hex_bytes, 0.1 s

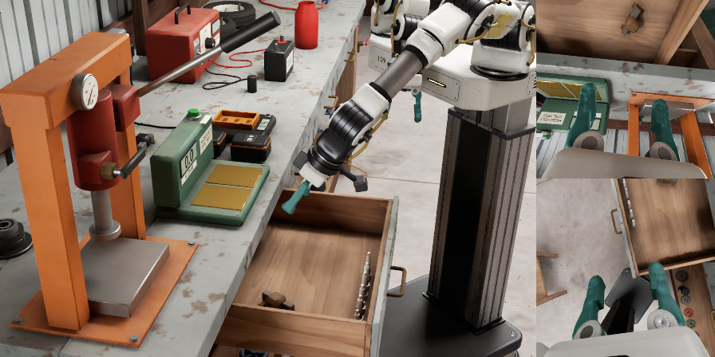R 293 636 1492, -12 87 -48, -97 0 23, 58. L 50 688 1212, -49 86 14, -38 -7 -92, 72. Camera 964, 0 47 88, 100 1 0

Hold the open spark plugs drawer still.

80080680180080080031C7F880380B7ED7FE812000
